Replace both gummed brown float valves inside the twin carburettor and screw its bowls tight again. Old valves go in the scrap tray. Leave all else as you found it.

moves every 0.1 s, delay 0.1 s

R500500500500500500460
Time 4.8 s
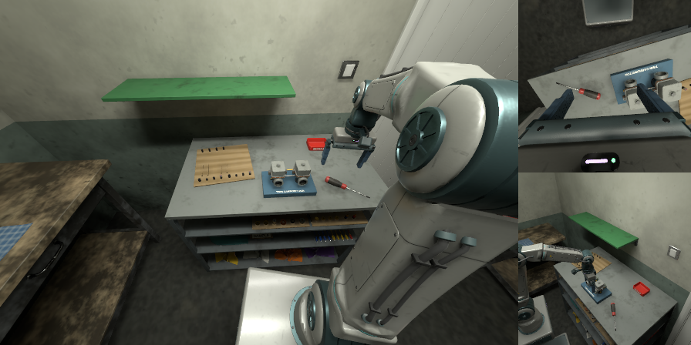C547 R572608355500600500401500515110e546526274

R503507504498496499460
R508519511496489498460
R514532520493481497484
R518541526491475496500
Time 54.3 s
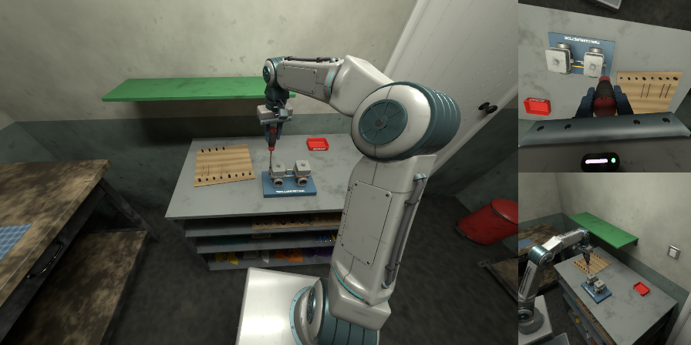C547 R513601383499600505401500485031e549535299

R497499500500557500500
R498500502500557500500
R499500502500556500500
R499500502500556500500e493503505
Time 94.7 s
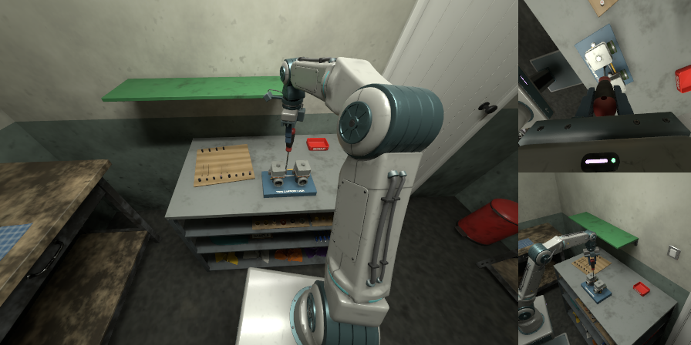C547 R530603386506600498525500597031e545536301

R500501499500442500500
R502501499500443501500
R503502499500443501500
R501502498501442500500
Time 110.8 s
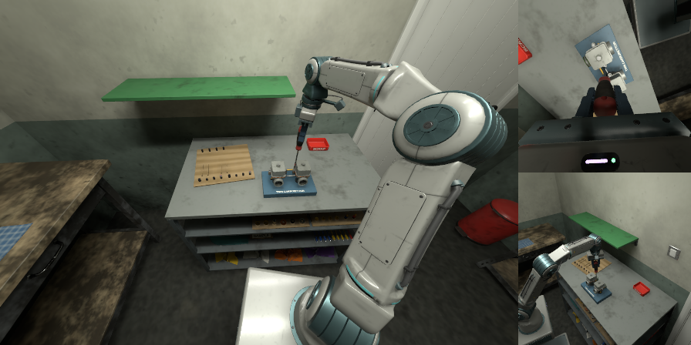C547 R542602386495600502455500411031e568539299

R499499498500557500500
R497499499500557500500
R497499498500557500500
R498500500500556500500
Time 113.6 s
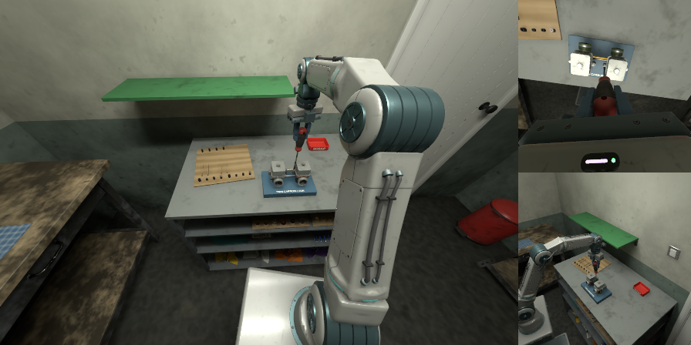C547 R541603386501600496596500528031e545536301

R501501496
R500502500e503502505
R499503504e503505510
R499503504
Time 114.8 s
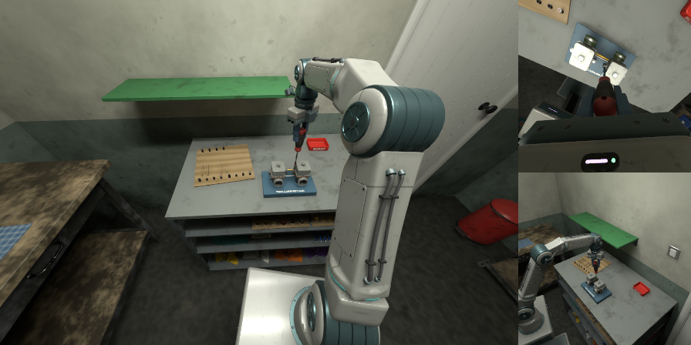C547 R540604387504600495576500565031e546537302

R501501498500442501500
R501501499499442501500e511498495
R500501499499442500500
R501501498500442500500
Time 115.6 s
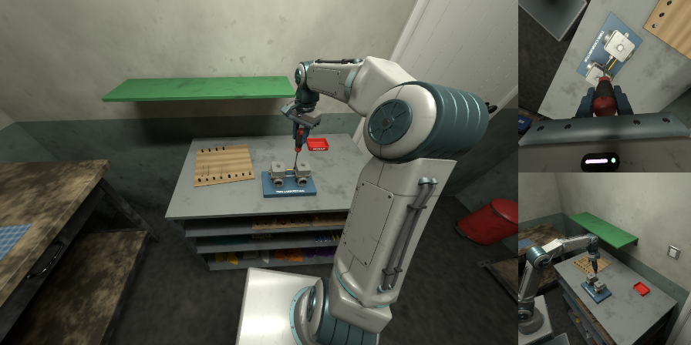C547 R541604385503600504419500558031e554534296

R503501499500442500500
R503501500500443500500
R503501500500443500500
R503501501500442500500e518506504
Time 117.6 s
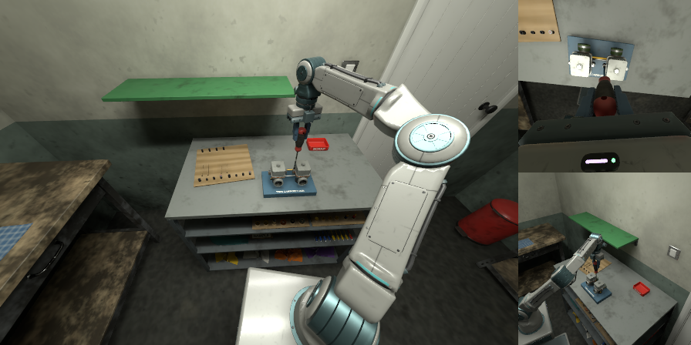C547 R540604387502600494595500531031e581555313

R502493499500527500500
R502496498501546500500e495490492
R501499501500555499500e494490491
R503500500500557500500
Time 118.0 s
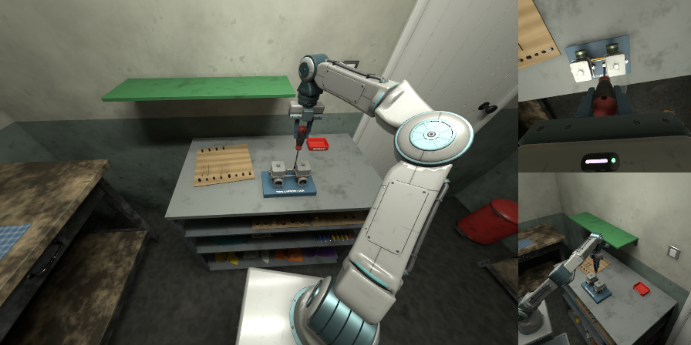C547 R541602387499600494597500475031e579552311

R502499499500557500500
R502499497500557500500
R500499498500557499500
R500500499500556499500e489486486
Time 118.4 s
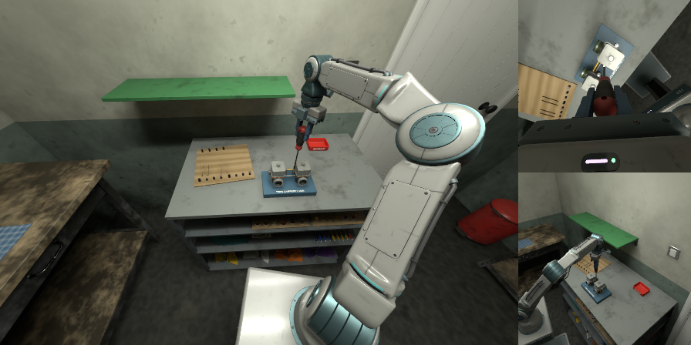C547 R542602386495600497545499411031e574545305

R501499498500556500500
R501499498500557500500
R500499497500557500500
R498500497500556500500
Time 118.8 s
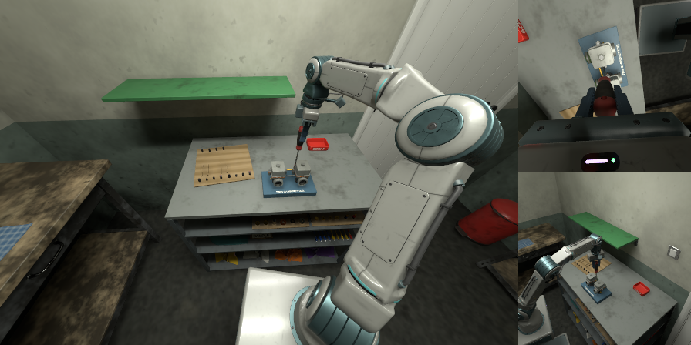C547 R542602386495600501474499403031e570541301

R499500498500556500500e484491491
R497499499500557499500
R498499499500557500500
R497499499500557500500
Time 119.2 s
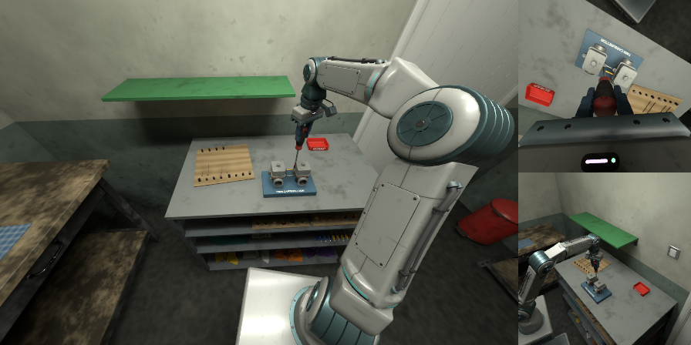C547 R542601385498600505407500464031e561535296

R498500499500557500500
R498500501500556500500e489498501
R498499501500556500500
R499500501500557500500
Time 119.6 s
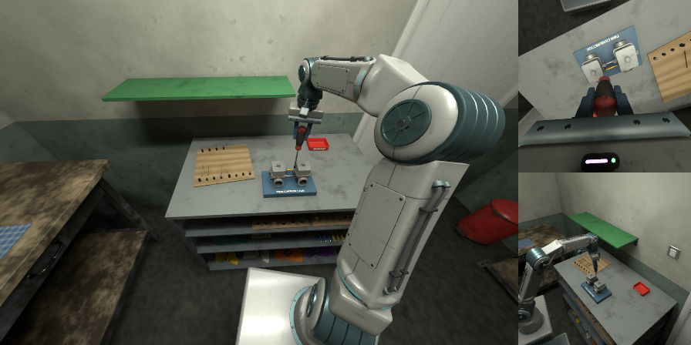C547 R541601385503600504411500545031e555534296

R497500502500557500500
R498499502500557500500
R500500502500557500500
R500500502500557500500
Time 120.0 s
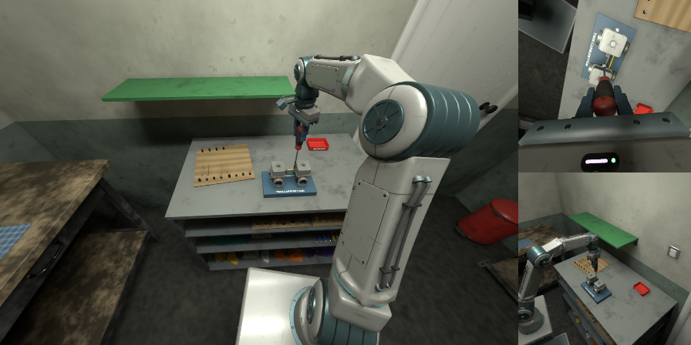C547 R540601386505600501464501593031e551535298

R500499503500557500500e495504508
R500499503500557500500
R502500502500556500500
R500500502500556499500
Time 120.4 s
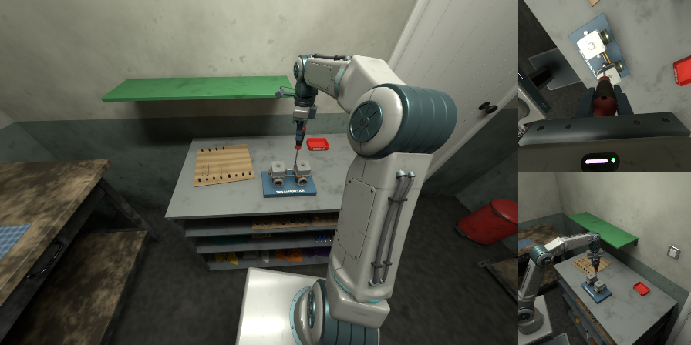C547 R540601387505600497545501589031e548536301

R500500501500557499500
R502500501500553500500
R502501499501534500500
R501503499
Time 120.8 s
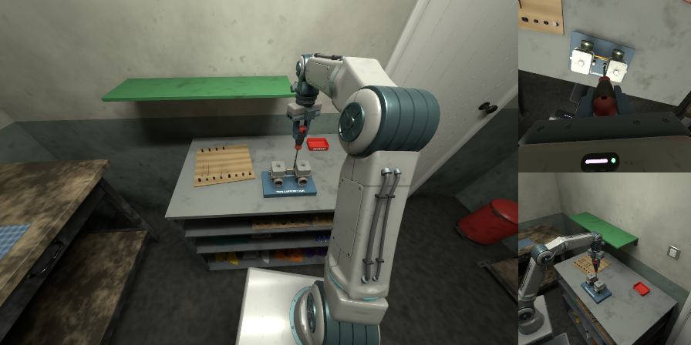C547 R541602387502600494596500529031e545537303

R500504500500502500500
R501504501
R501502499
R501501497
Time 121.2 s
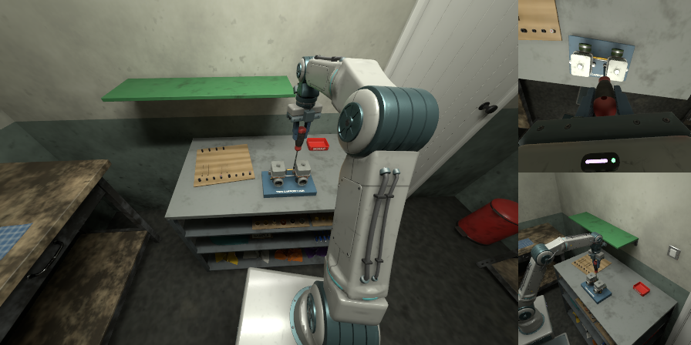C547 R541603387501600494596501527031e545537303

R501501496
R502501496
R502501496
R502501496
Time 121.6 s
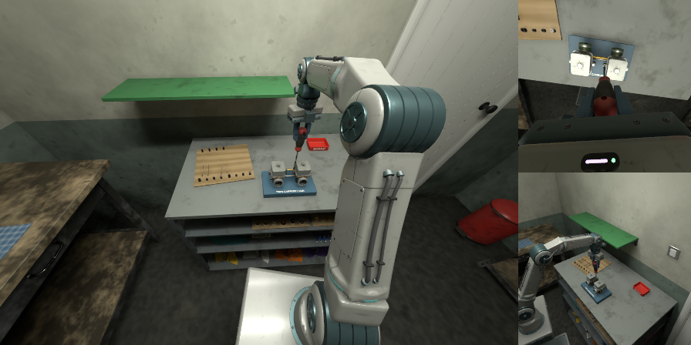C547 R541603386501600496596500527031e545536301

R501500495
R501500496
R500501500
R499502504
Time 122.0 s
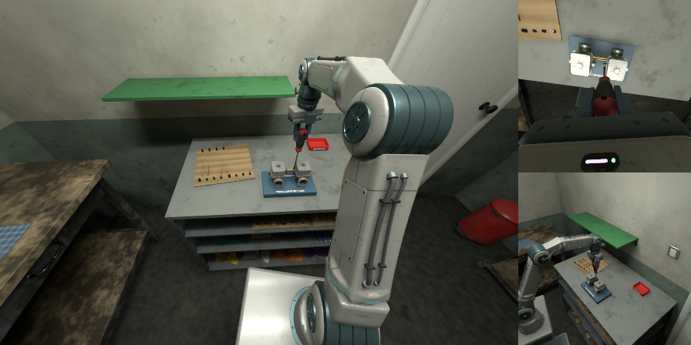C547 R541603386501600497596500528031e545535299

R499502504
hold
hold
R499501500500476500500e505500500
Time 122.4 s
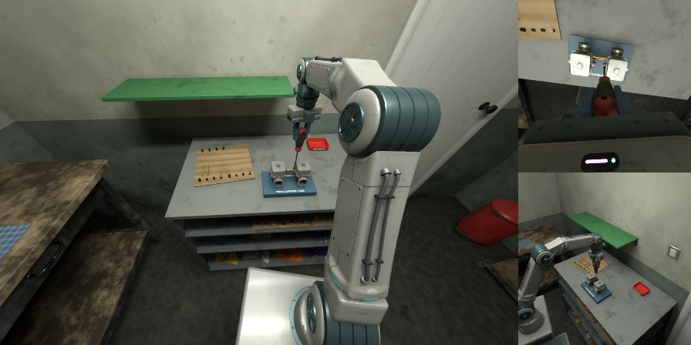C547 R541603387501600494596500527031e545537303

R499501499500453500500
R499501499500443500500
R499501498500442500500
R500501498500442500500
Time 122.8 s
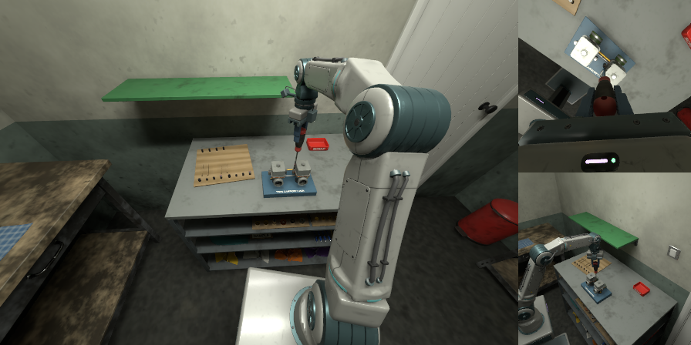C547 R540603387504600496560500580031e547536302

R500501498500443500500
R500501498500443500500e511498495
R501501499500442500500
R501501498500442500500
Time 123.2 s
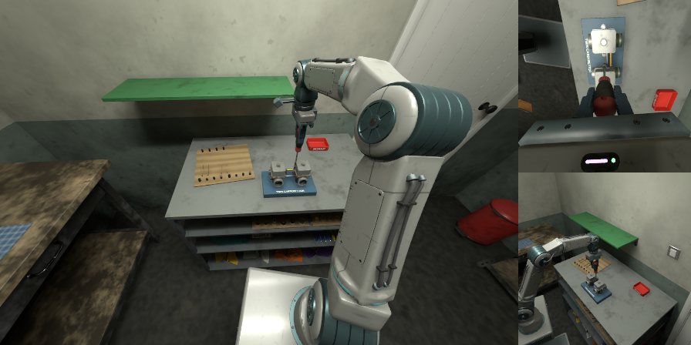C547 R540603385505600501469500595031e551535298

R501501499500443500500
R500501499500443499500
R502501499500442500500
R502501499500442500500e516502499
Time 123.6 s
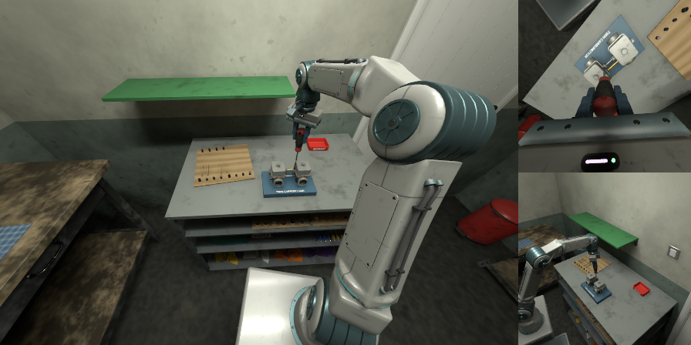C547 R540603385503600505413501550031e554534296

R502501500500443500500
R502501502499443500500
R502501502499442500500
R502502501500442500500
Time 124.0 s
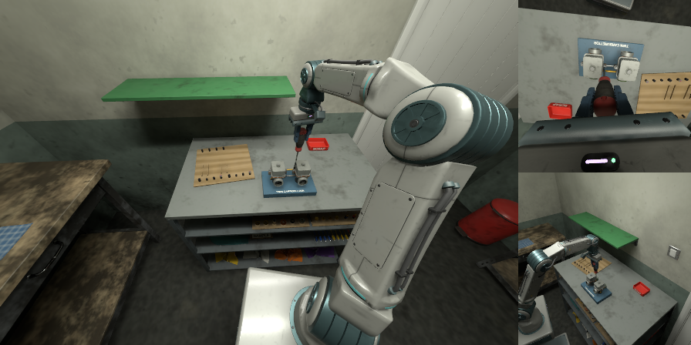C547 R541603385499600505405500468031e560535296

R503502501500443501500
R503502501500443501500e521511510
R501502503499442500500
R500502503499442500500
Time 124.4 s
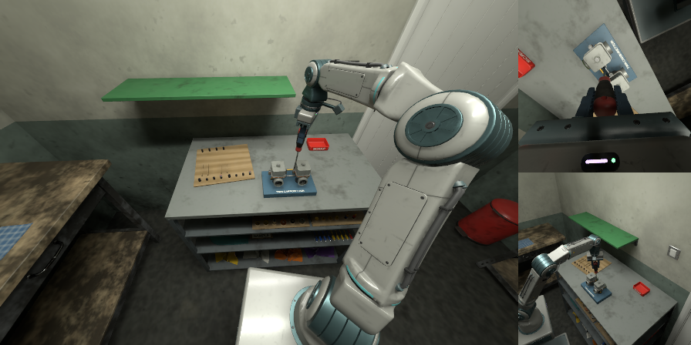C547 R542603386495600501472500404031e569540300

R500502501500443500500
R501502501500443501500e518516513
R501502502499443501500
R500502502499443500500
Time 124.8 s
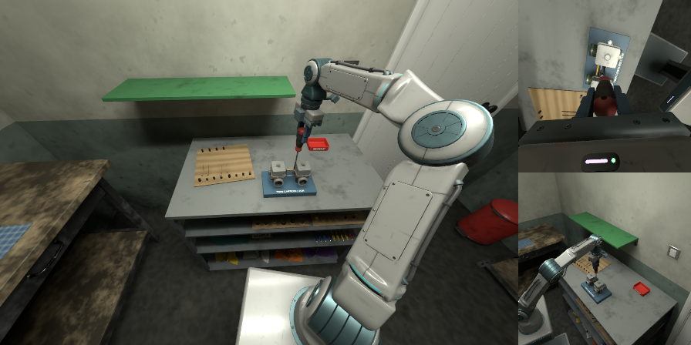C547 R542603386495600498544500410031e574544304

R499502502499442500500
R499502500500442500500
R498502501499443500500e511517513
R498502500499443500500
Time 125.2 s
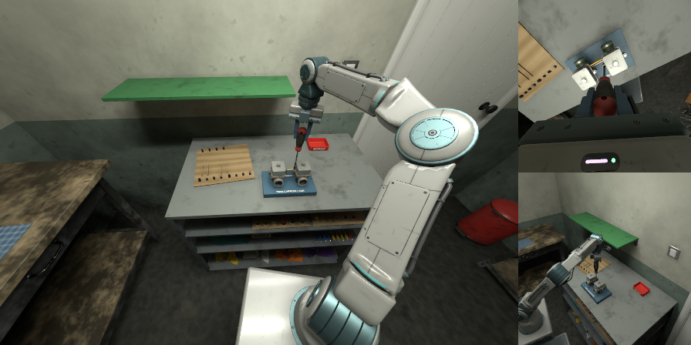C547 R541603387499600494596500474031e579551310

R499501500499447500500
R500498499
R503494499500500501500
R502493500499528500500
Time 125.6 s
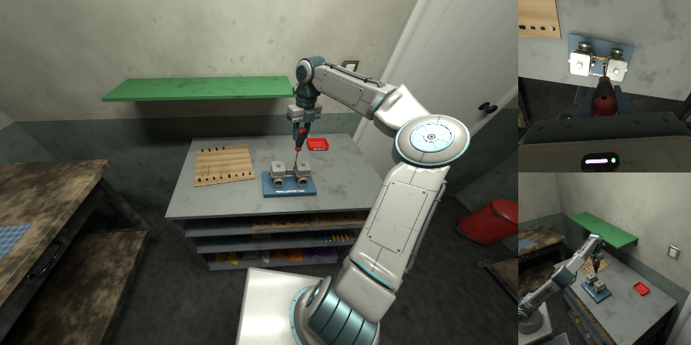C547 R541602387501600494596500526031e581555313

R502496500499547500500
R500499500500555499500e494488490
R501500498501556499500
R503500499500557500500
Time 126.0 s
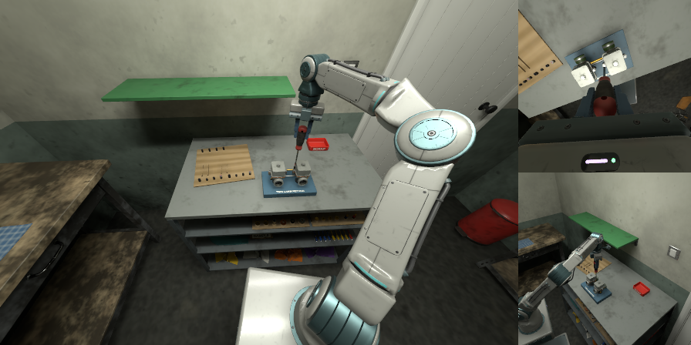C547 R541602387498600494589499454031e578550309

R502499499500557500500
R502499499500556500500
R500499498500556499500e489486485
R501499497500557500500
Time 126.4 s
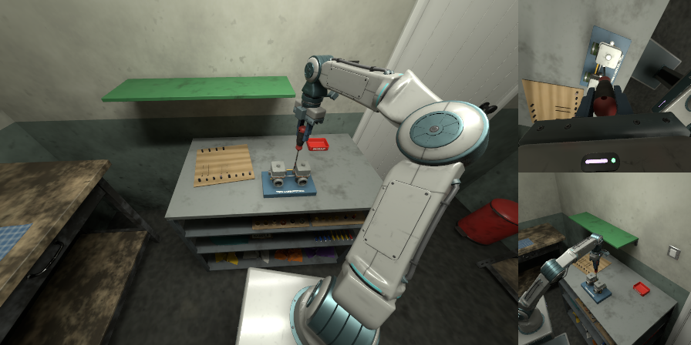C547 R542602386495600497535499406031e575545305

R500500497500557500500
R500499497500557500500
R497499498500556499500
R497499498500556499500
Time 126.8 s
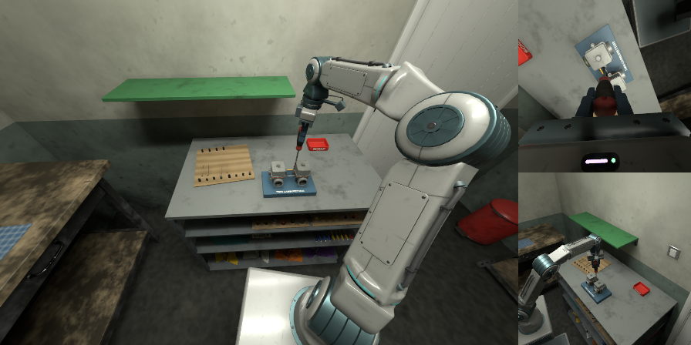C547 R542602385495600502453500412031e568539299

R498500498500557500500e485493492
R498499499500557500500
R499500499500557500500
R498499500500557500500
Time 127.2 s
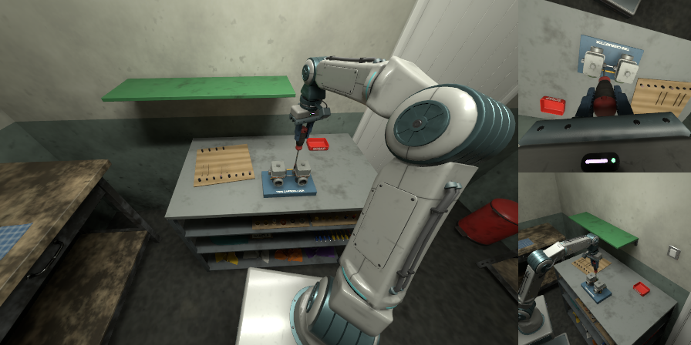C547 R541601385499600505401500486031e559535295

R498500500500556500500
R498499501500556500500
R499500501500557500500
R499500501500557500500e492500504
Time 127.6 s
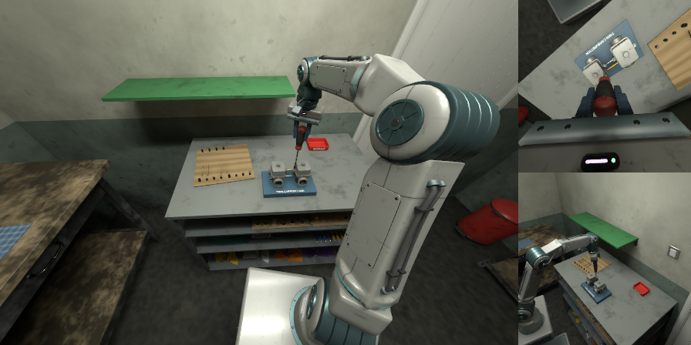C547 R541601385504600503423501564031e553534296

R499500502500557500500
R500499502500557500500
R500500502500557500500
R499500502500557499500
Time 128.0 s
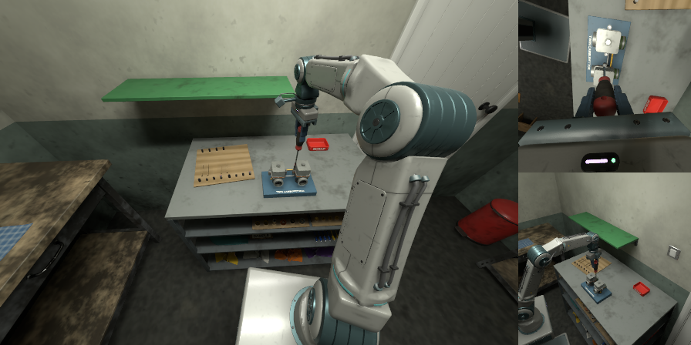C547 R540601385505600500486501599031e551535298

R499500502500557499500
R502499501500556500500e496503505
R502499500501556500500
R503500501500557500500
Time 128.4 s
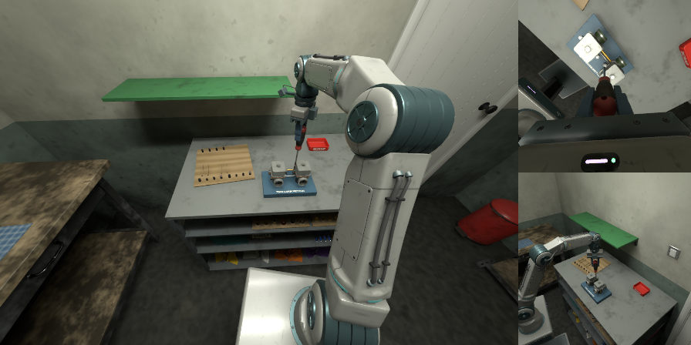C547 R541601386504600495571500570031e547536301

R501500501500553500500
R501502500500533500500
R501503500500513500500
R501504500
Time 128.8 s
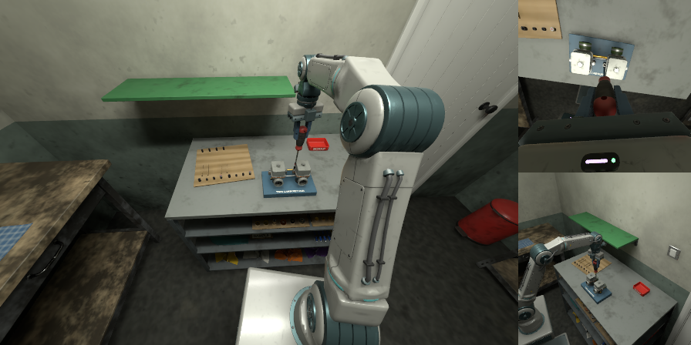C547 R541602386501600494596501527031e545536302

R500504501
R500502501
R499501502
R499501504
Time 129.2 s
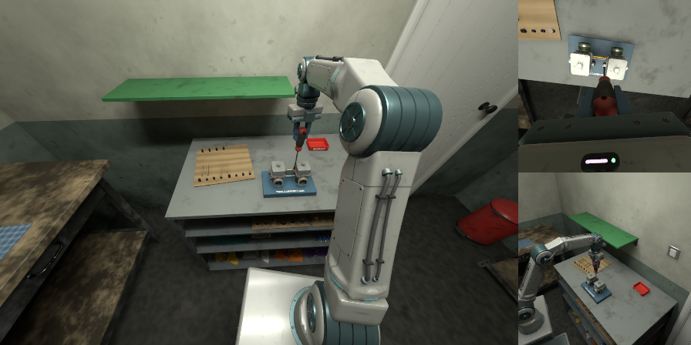C547 R541603387501600493597500526031e545537303

R499501504
R499501504
R499501504
R499501504
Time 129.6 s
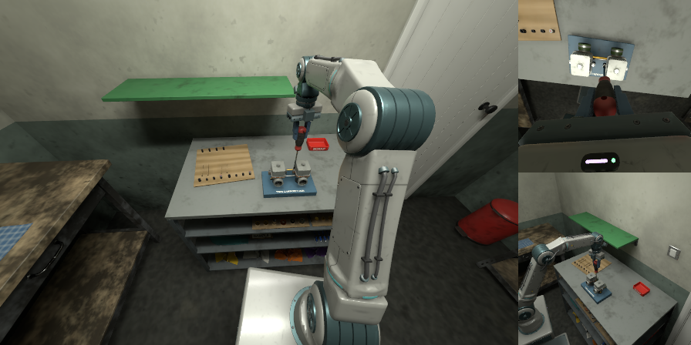C547 R541603388502600493597500526031e545538304

R499501504
R500502500
R501503496
R501502496
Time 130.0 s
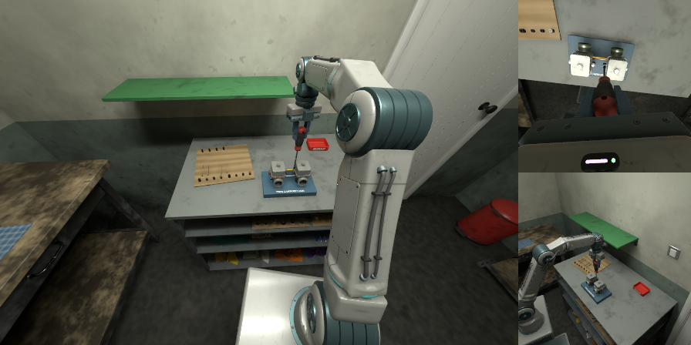C547 R541603388502600493597500526031e545538305

R501501498
hold
hold
R498501499500476499500
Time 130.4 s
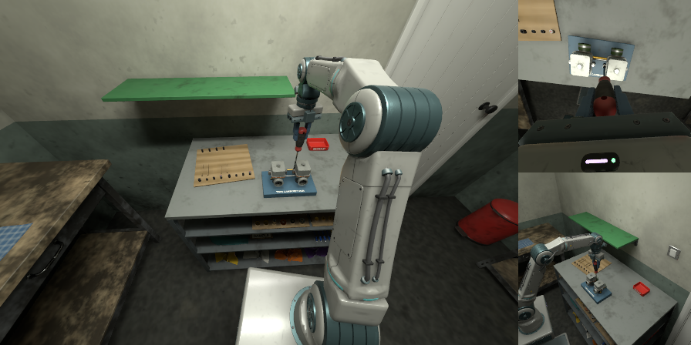C547 R541603387501600494597500526031e545537302

R497501499500453499500e507500499
R499501498500443500500
R500501499499442501500
R499501499499441500500
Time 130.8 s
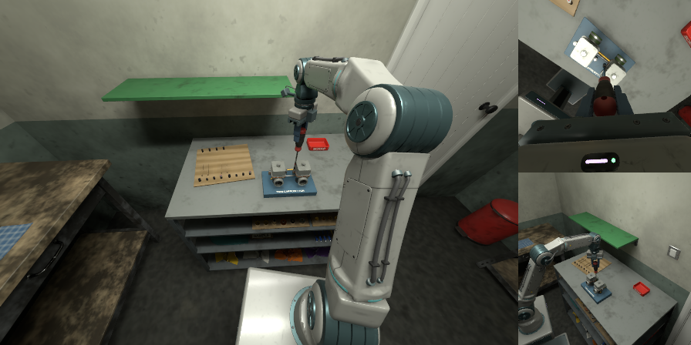C547 R540603386505600497553500585031e548536301

R500501498500442500500
R500501498500442500500
R500501498500442500500
R501501498500443500500e512498494
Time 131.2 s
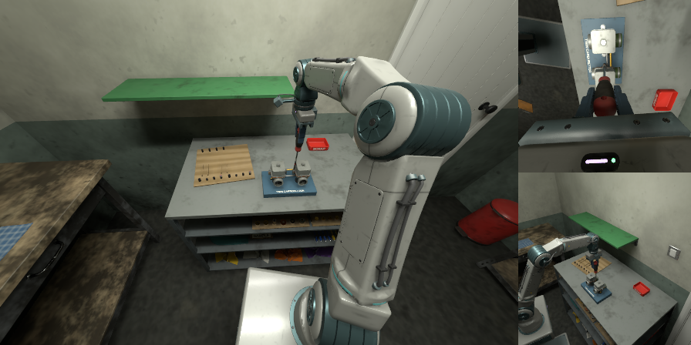C547 R540603386506600501480500598031e550535299

R502501498500443500500
R502501498500442500500
R503501499500442500500
R503501500500442500500
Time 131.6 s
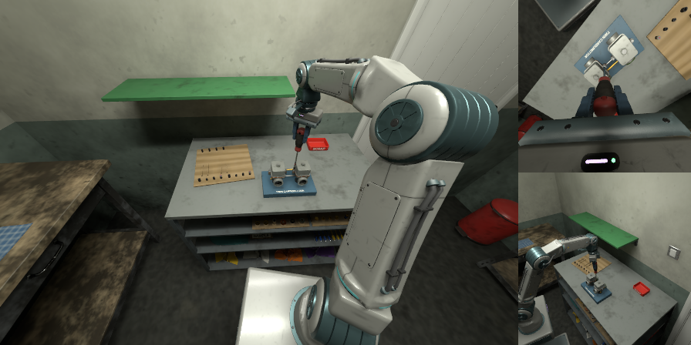C547 R541603385502600505409500541031e556534296

R503501500500442500500e516503501
R501501501500442499500
R503502501500443500500
R502502501500443500500
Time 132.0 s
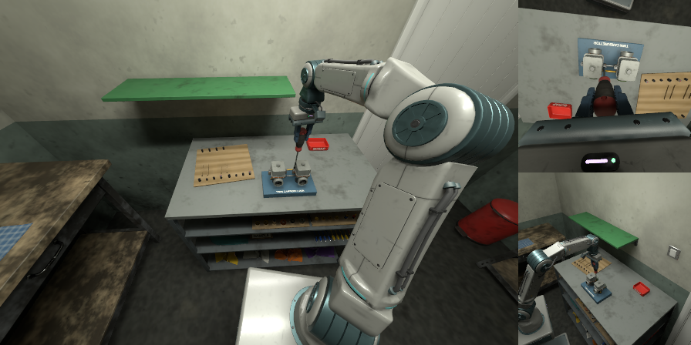C547 R541603385499600505405500468031e560535296

R502502502500442500500e520510508
R502502502500442500500
R503502504499442501500
R501502502500442500500
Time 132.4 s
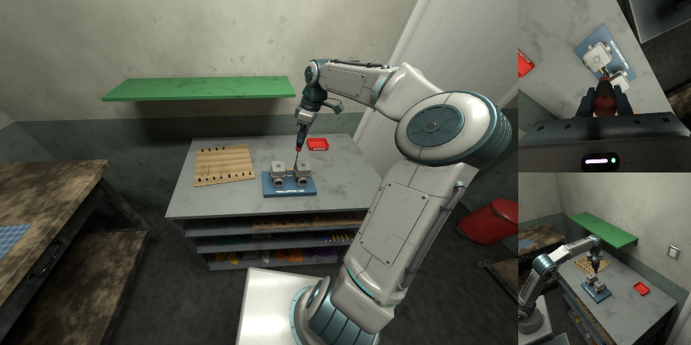C547 R542603385495600502461500408031e568539299

R500502502500443500500
R500502502500443500500e517516515
R499502503499442500500
R500502503499442501500
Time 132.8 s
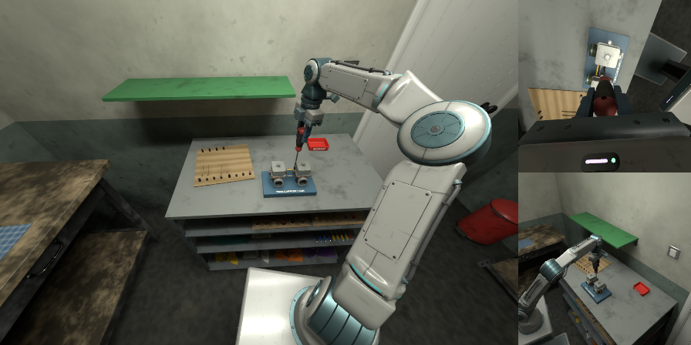C547 R542603386495600497544499410031e575545304

R500502501500443501500
R500502500500443501500e512517512
R498502500500442500500
R499502501499442500500
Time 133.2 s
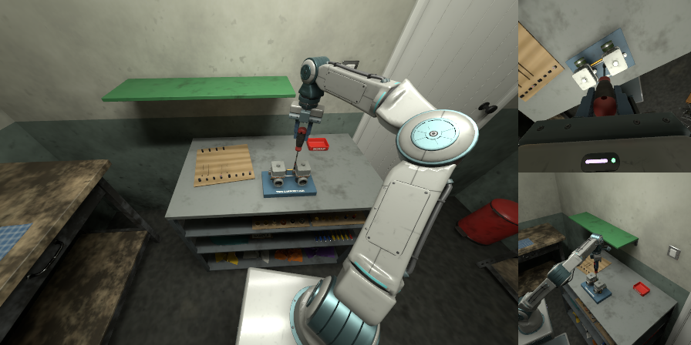C547 R541603387498600494596500474031e579551310

R499501500499447500500
R500498500
R501494499500500500500
R502494499500528500500e497494496
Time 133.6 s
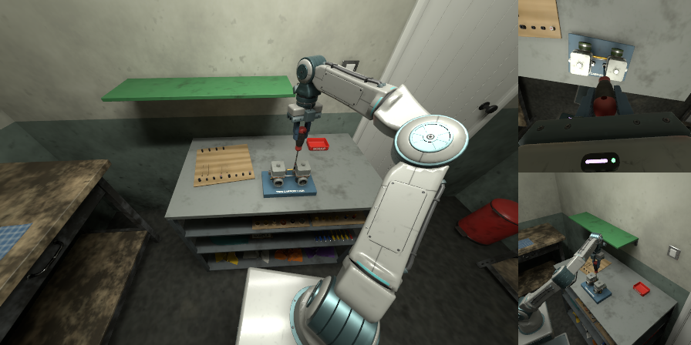C547 R541602387501600494596500527031e581555313

R501496499500547499500e495491493
R501499500500555499500
R502499499500556500500
R503499499500556500500
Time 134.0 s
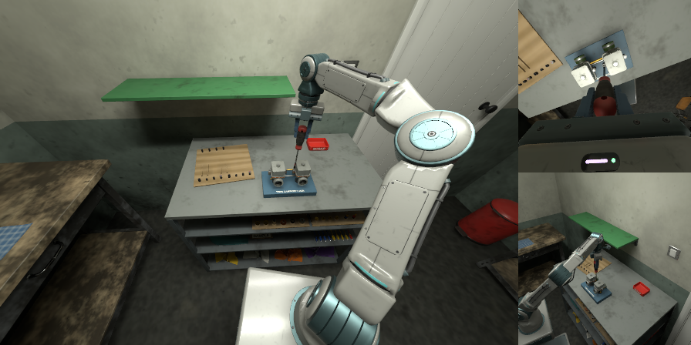C547 R542601387497600494589500454031e579551310

R503499498500557500500
R501500498500557500500
R500499498500556499500e489485486
R499499497500556499500
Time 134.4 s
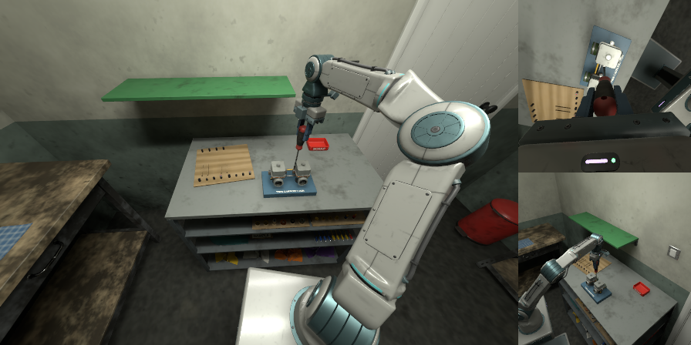C547 R542601386494600497535500406031e575545305

R500500497500557500500
R500499497500557500500
R500499498500557500500
R499500498500556500500e484491490
